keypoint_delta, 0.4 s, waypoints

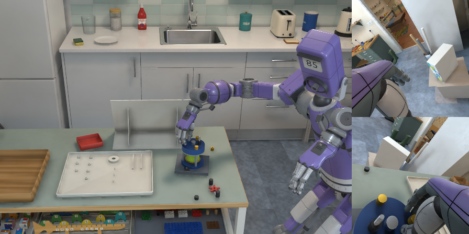R 66 1024 1701, 0 100 0, -64 0 -77, 24, tips 15 27 124, 23 66 125, 6 68 126, -10 41 66. L 413 772 1051, 0 100 0, 83 0 56, 96, tips 15 12 123, 21 -106 124, 4 -106 125, -13 -107 122. Base. Camera 1169, 1 47 88, 100 -2 0

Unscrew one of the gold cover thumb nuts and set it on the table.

R488500504497499496502499504t501501499i500500500m500498499r500500500 L500500500501500500500499500 B500500501
